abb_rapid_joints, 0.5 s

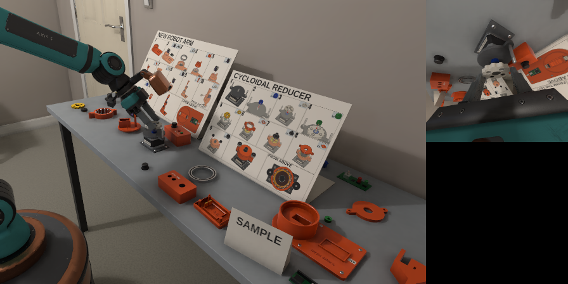R joints 29 -15 131 -37 37 62, 471 -324 92, 26 -56 -79, 91 41 1, 57. Camera -305 -900 508, 81 36 -45, 43 -90 5
MoveAbsJ [29.4,-14.6,131.5,-37.4,36.7,61.9], vmax, fine, tool0;
g_MoveTo 57.1;

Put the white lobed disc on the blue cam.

MoveAbsJ [29.6,-14.0,132.0,-37.4,35.8,61.7], vmax, fine, tool0;
g_MoveTo 47.5;
